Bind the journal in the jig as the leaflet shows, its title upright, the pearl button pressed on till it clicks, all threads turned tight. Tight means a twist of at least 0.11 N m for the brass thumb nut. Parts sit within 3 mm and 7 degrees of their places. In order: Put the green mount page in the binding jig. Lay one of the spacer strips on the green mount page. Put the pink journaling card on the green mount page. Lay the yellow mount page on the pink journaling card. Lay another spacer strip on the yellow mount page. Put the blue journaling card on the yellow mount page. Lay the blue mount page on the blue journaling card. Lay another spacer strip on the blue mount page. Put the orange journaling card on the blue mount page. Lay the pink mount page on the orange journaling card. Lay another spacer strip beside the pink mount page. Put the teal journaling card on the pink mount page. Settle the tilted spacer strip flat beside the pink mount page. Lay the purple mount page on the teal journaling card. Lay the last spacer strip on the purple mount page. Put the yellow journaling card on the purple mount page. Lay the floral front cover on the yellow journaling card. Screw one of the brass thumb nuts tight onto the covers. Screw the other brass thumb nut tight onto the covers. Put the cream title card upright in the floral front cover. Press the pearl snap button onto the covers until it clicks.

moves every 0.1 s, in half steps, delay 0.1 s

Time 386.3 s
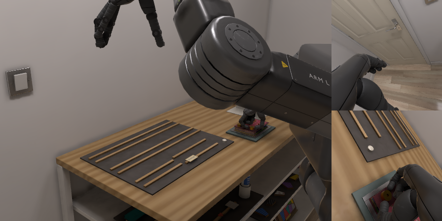C521 R592654597500600500401500515013t518527606i517567608m507543574r490540566l478539559e655606530 L482531424500600500600500492096t515512623i521394624m504394625r487393622l472396602e519528358

Ri501495500
Ri500495500
Rt499497500i500495500
Rt500499499i500498499
Rt500502498i501497497m500500498r500500498l501500498
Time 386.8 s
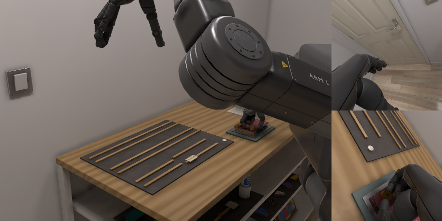C521 R592654597500600500401500515009t517529606i518561608m507543574r490540566l478539559e655606530 L482531424500600500600500492096t515512623i521394624m504394625r487393622l472396602e519528358

Rt501504498i501496497m500500497r500500497
Rt500505499i501495498m500500497l501501497
Rm500500497r500500497
Rt500503499m500500497r500500497l501500498
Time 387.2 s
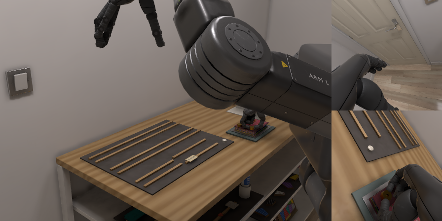C521 R592654597500600500401500515007t518531606i518561608m507543570r490540562l479540556e655606530 L482531424500600500600500492096t515512623i521394624m504394625r487393622l472396602e519528358

Rm500500497l500500498
Rm500500497r500500497l500500498
hold
Rm500500497r500501497l500501498
hold
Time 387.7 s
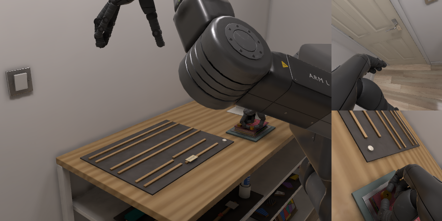C521 R592654597500600500401500515006t518531606i518561608m507543566r490540559l478540553e655606530 L482531424500600500600500492096t515512623i521394624m504394625r487393622l472396602e519528358

hold
Rm500501498r500501499l500501498
hold
hold
Rm500501499r500501499
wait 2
Ri500498499m500499502r500499501l500500501
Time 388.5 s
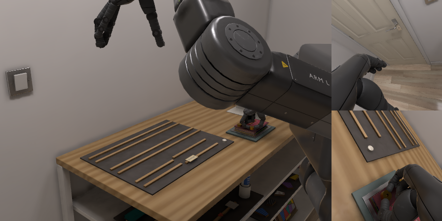C521 R592654597500600500401500515007t518531606i518561608m507545562r490542556l478542551e655606530 L482531424500600500600500492096t515512623i521394624m504394625r487393622l472396602e519528358

Rt500498500i500504500r500499502l500499502
Rt499497500i501505500m500499503r500499503
Rt495498500i505503500m500500503r500500503l501499502
Rt491501500i509499500
Rt489502500i510496500m500500502r500500502l501500501
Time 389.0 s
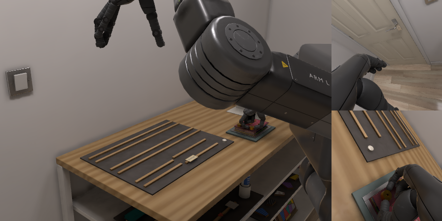C521 R592654597500600500401500515011t514529606i521566608m507544566r490541559l478541553e655606530 L482531424500600500600500492096t515512623i521394624m504394625r487393622l472396602e519528358

Rt492503500i506495500l500500501
Rt498505499i502495499m500500501l500500501
Rt503507499i497493498m500500501r500500501l500500501
Rt505508499i495492498
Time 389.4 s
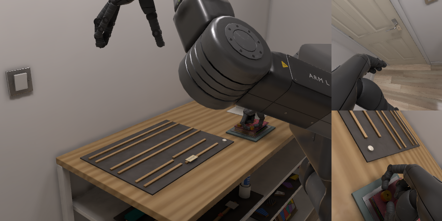C521 R592654597500600500401500515004t506533606i529560608m507544568r490541561l478541554e655606530 L482531424500600500600500492096t515512623i521394624m504394625r487393622l472396602e519528358

Rt505505499m500500501
Rt506504499i497495498r500500501
Ri496496497l500500501
Rt507504498i495496497
